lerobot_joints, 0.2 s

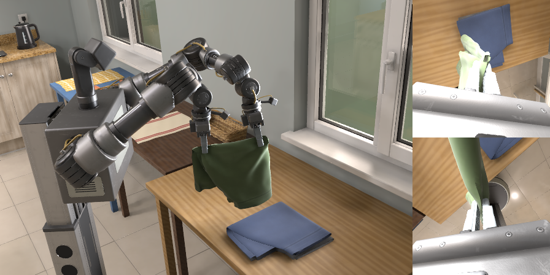R joints 124 -8 -102 98 -67 31 13, 415 64 1101, 0 0 -100, 10 -100 0, 8. L joints 116 12 -108 80 -70 21 -13, 617 85 1104, 18 -16 -97, 10 -98 18, 9. Torso joints 745. Base. Camera 519 -1389 1836, -6 90 -43, 100 3 -8
{"right_j1.pos": 124.4, "right_j2.pos": -8.1, "right_j3.pos": -102.5, "right_j4.pos": 97.5, "right_j5.pos": -67.3, "right_j6.pos": 31.4, "right_j7.pos": 12.6, "right_grip.pos": 7, "left_j1.pos": 115.5, "left_j2.pos": 12.1, "left_j3.pos": -107.9, "left_j4.pos": 79.6, "left_j5.pos": -69.5, "left_j6.pos": 20.8, "left_j7.pos": -12.9, "left_grip.pos": 8, "t1.pos": 744.8, "forward.pos": 0.0, "left.pos": 0.0, "turn_left.pos": 0.0}

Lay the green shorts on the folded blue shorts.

{"right_j1.pos": 124.5, "right_j2.pos": -8.1, "right_j3.pos": -102.4, "right_j4.pos": 97.5, "right_j5.pos": -67.4, "right_j6.pos": 31.6, "right_j7.pos": 12.8, "right_grip.pos": 5, "left_j1.pos": 115.6, "left_j2.pos": 12.3, "left_j3.pos": -107.7, "left_j4.pos": 79.9, "left_j5.pos": -69.6, "left_j6.pos": 20.8, "left_j7.pos": -12.8, "left_grip.pos": 4, "t1.pos": 744.8, "forward.pos": 48.6, "left.pos": 0.0, "turn_left.pos": 0.0}
